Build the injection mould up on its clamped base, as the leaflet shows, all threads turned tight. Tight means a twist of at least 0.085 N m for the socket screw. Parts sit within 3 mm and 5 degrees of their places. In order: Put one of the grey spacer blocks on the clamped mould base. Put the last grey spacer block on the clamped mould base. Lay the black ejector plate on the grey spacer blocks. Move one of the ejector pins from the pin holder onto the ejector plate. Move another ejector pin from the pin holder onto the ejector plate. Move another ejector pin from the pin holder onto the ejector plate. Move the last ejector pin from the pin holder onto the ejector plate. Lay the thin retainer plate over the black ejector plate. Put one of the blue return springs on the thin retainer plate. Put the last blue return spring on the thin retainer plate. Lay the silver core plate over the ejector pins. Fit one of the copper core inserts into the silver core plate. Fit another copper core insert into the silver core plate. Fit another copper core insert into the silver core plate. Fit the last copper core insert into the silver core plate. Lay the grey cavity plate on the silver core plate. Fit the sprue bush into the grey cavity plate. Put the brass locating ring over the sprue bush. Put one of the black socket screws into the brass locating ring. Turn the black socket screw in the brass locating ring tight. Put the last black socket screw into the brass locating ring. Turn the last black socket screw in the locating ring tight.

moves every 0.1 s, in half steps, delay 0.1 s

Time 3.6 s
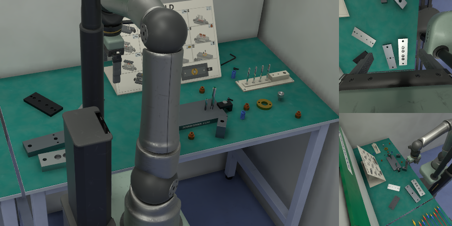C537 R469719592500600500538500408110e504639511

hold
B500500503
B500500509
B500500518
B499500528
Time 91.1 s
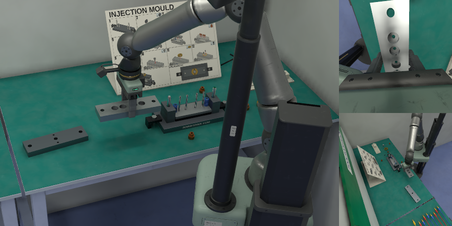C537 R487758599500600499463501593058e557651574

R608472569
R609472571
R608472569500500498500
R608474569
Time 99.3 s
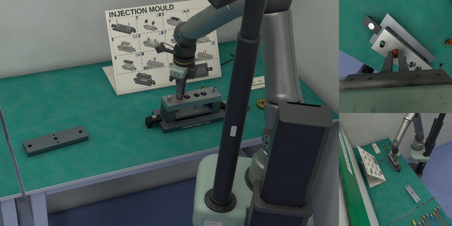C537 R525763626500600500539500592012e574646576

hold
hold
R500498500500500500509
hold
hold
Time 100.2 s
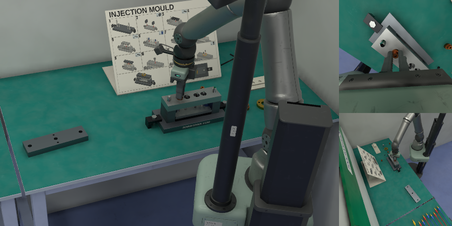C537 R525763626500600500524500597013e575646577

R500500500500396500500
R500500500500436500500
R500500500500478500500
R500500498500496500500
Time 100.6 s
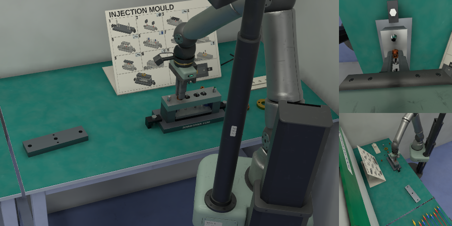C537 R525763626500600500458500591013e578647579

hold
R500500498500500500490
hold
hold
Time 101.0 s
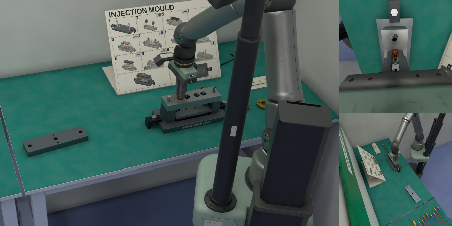C537 R525763626500600500456500590013e578647579

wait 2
R500494498
R500490498500494500500
R500488498500464500500
R498492500500438500500
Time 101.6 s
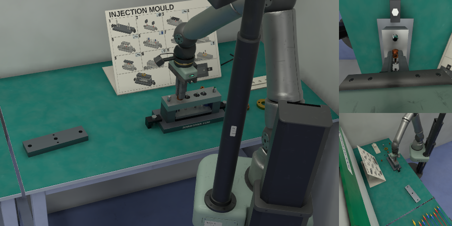C537 R525763626500600500451500587012e578647579

R500510500500454500500e499504510
R500530500e489508515
R500538500
R500534500
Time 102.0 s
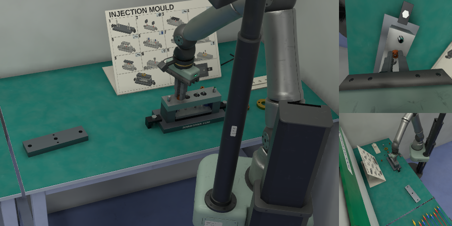C537 R525765626500600500430500571012e578647581

R500528500
hold
hold
R500512500
R500498500
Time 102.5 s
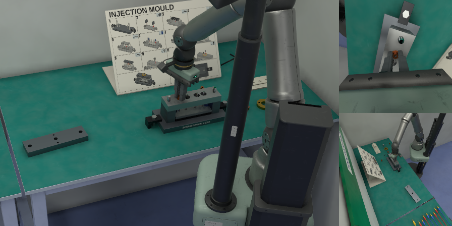C537 R525765626500600500430500571012e578648582

R500496500
hold
hold
R500496500500500500510
R500496500500500500509
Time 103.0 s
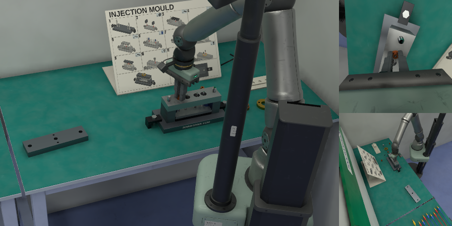C537 R525765626500600500430500571013e578648581

hold
hold
R502484500500502500500
R502454502
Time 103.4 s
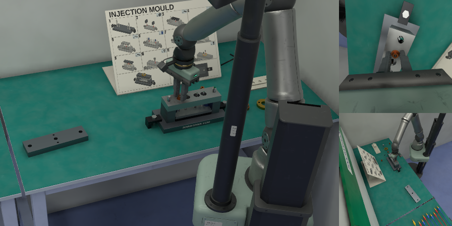C537 R525764626500600500430500571021e578648581

R512454523500516500500
R533482557500542500500
R548512584498560500509
R550528590500564500500
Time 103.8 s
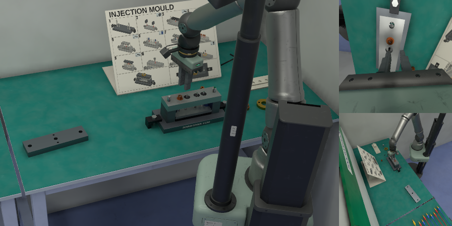C537 R530757634500600500446500584021e580646579

R550534592500564500500
R550534590500564500500
R552540590502564500500
R550548588502562500500
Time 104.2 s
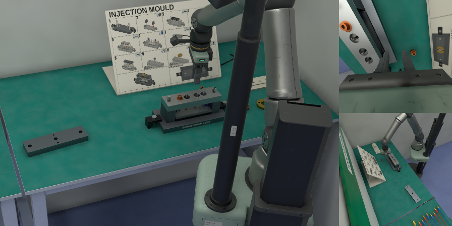C537 R541765654500600499493501600030e580652591

R541554575500554500500
R529558552500540500500
R514544527502522500500
R505520510502508500500
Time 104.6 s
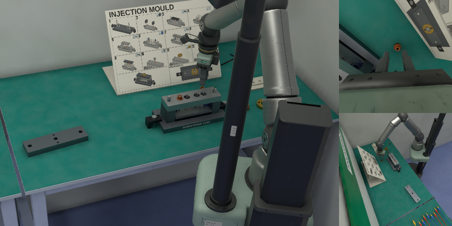C537 R549777668500600499528501596030e579662603

hold
hold
hold
R500512500
R500526500
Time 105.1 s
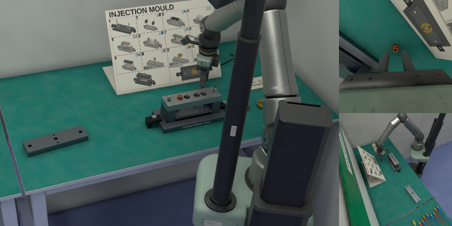C537 R549778669500600500530500595030e579663604

R500532500
R500528500
R500518500
hold
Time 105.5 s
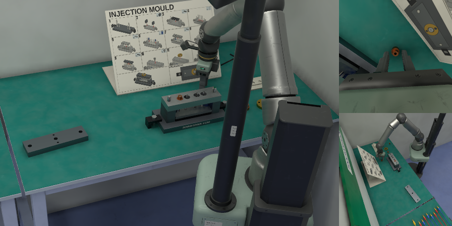C537 R549784669500600500530500595030e578666607

hold
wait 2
R500500500500500498470
hold
hold
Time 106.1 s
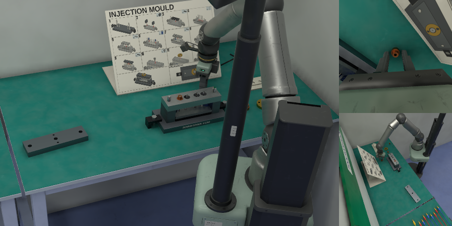C537 R549784669500600500530500595028e578666607

hold
R500484500
R500456498
R492436483500502502500
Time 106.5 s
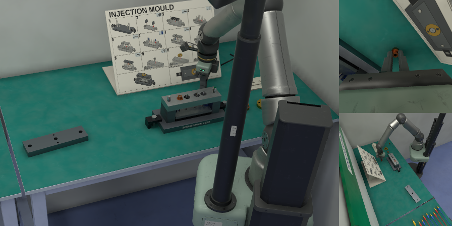C537 R549783669501600500530500595013e578665607

R480430456500504502500
R472434432500504500500
R467442421500504500500
R465448417498504500500
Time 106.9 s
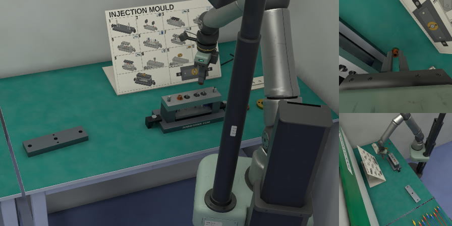C537 R545769660500600501532499595013e579656595

R464448415498504500500
R462450415500506500500
R462456413500506500500
R467476423498504500500
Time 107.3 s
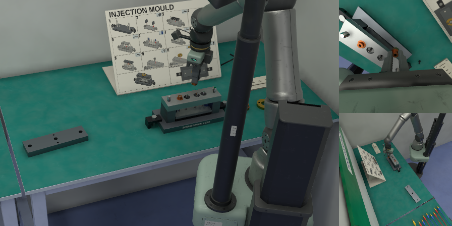C537 R538757641500600501536499593013e578647579

R475504442
R485516465498502500500
R495510484
hold
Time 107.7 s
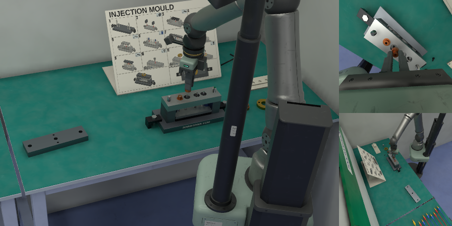C537 R532756628500600500538500593013e578644572

hold
R500506502
R498514502
R498520502
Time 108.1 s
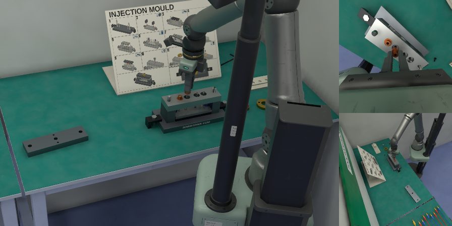C537 R532757628500600500538500592013e578644572

R500520500
R502520500
R502520500
R500514500
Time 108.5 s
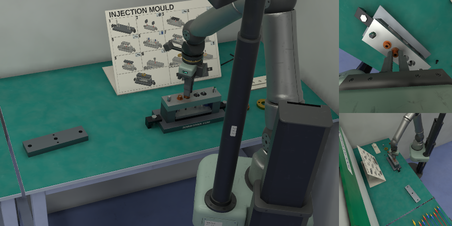C537 R532762628500600500538500592013e577645574

hold
hold
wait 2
R500500500502500500509
hold
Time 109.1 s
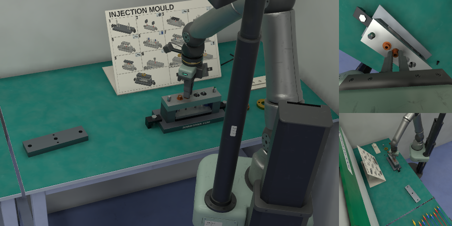C537 R532763628500600500538500592013e576646575

hold
R500498500498494500509
R500498502500454500500
R500500502500410500500
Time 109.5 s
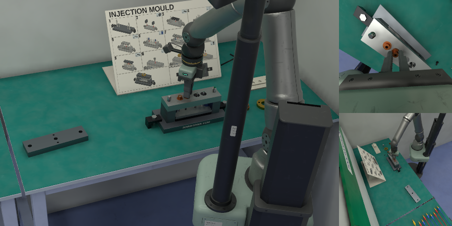C537 R532763628500600500532500595014e576645575

R500502502500392500500
R500500502500398500500
R500500502500436500509
R500500500500476500500
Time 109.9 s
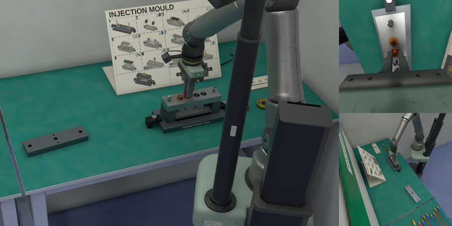C537 R532763628499600500460500592013e580646578

R500500500500496500497
R500500500502500500496
R500500500502500500509
hold
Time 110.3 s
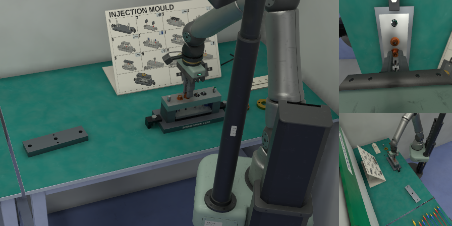C537 R532763628500600500456499590013e580646578

hold
R500500500500500500490
hold
hold
hold
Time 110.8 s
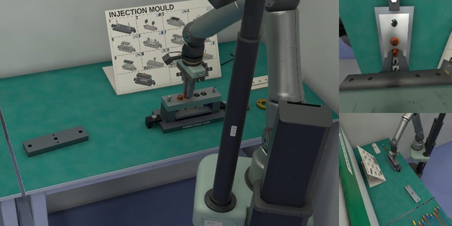C537 R532763628500600500456499590012e580646578

R500494500
R500490500500494500500
R498488500500466500500
R498492500500438500500
R500512500500454500500
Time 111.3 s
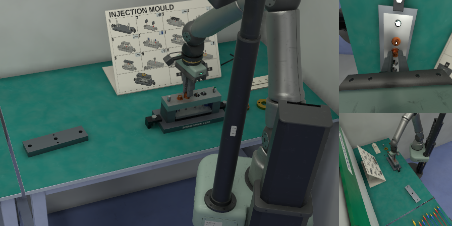C537 R532762629500600500441500581012e580646578

R500532500500484500500
R500538500
R500534500
R500514500
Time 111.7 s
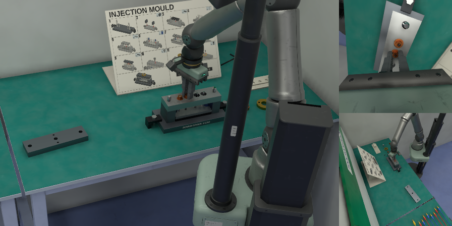C537 R532765629500600500430500571013e581647581

R500500500
R500496500
hold
hold
R500496500500500500510
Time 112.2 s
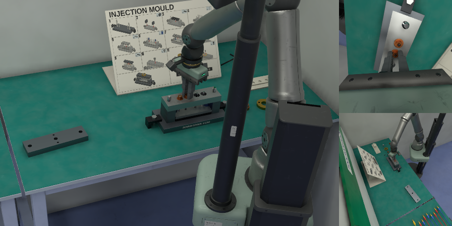C537 R532765629500600500430500571012e581647581

R500496500500500500509
hold
hold
R500484500
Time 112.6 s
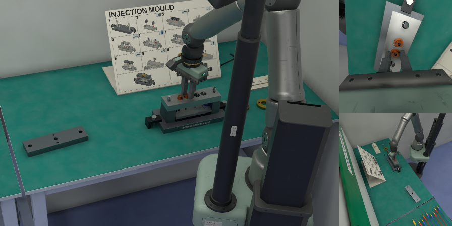C537 R532764629500600500429500571021e581647580

R500456500500502500500
R525448508500514500500
R568466522500536500500
R599486531500552500509
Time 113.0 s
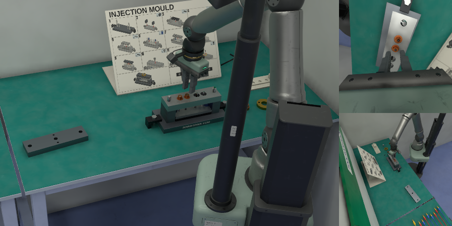C537 R534757629500600500433500574021e583645576

R609500533500558500500
R611508534500558500500
R612512536500558500500
R609516535500558500500
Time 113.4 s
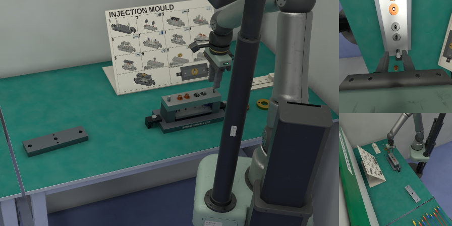C537 R557756637500600500469499595030e589643572

R607522533500558500500
R597540530500552500500
R580566525500544498500
R556580517500534498500e505528560
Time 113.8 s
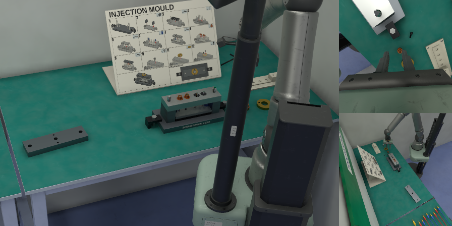C537 R580762644499600500511500599030e594644576

R527578508500522500500
R506554501500512500500
R500524502
hold
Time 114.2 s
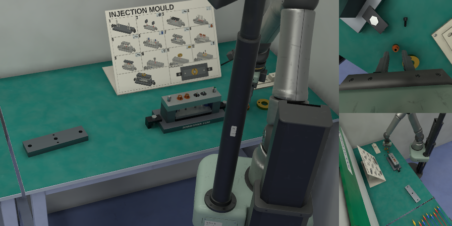C537 R587777646499600500530501595030e595650588

hold
R500500500
R500508500
R500520500500500498500
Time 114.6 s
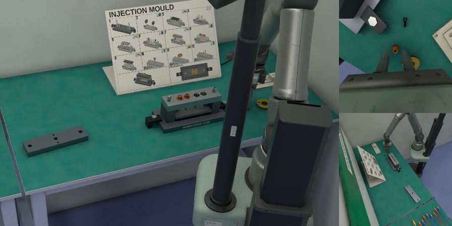C537 R587778646500600500530500595030e595650588

R500528500
R500530500
R500522500
R500510498
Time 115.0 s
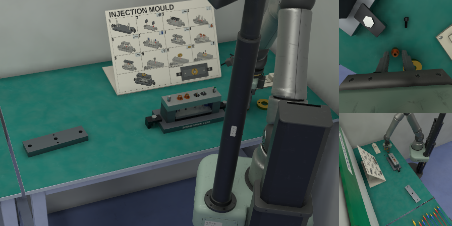C537 R587784646500600500530500595030e594652592

hold
R500500500
hold
R500500500500500500470
hold
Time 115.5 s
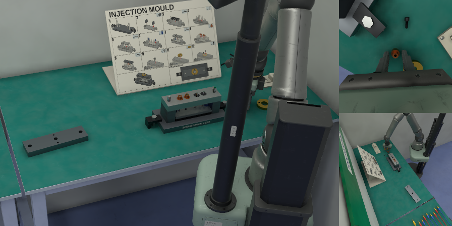C537 R587784646500600500530500595030e594653593

hold
hold
R500484500
R500458500
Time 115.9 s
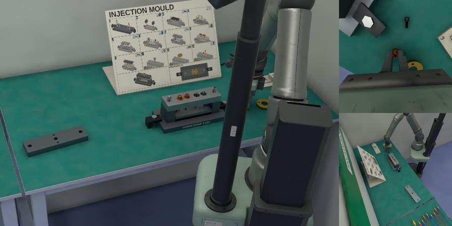C537 R587784646500600500530500595013e594653593

R498428500
R496406498500502500500
R481402494
R455414486500504500500
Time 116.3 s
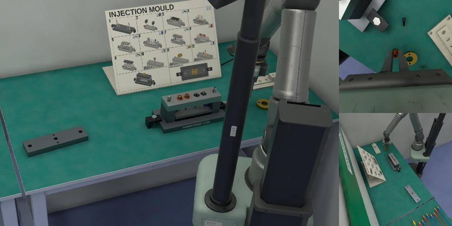C537 R586767646501600500531499595013e594647582

R428436480
R412458476500504500500
R403476472500504500500
R399488469498504500500
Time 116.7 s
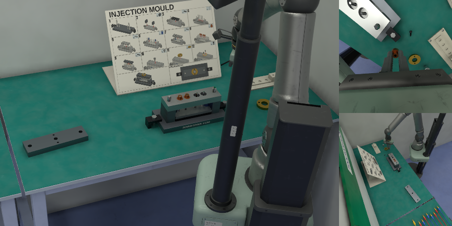C537 R570755641501600500534499594013e590643571

R397494469498504502500
R397496469500506502500
R409504472
R428518478500504500500
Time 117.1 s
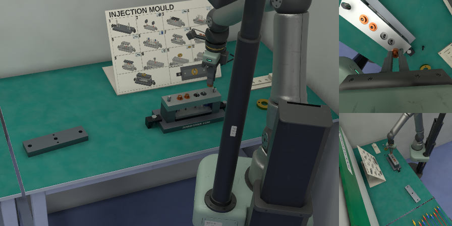C537 R548753634501600500537500593013e585642569

R455520486
R481510494
hold
hold
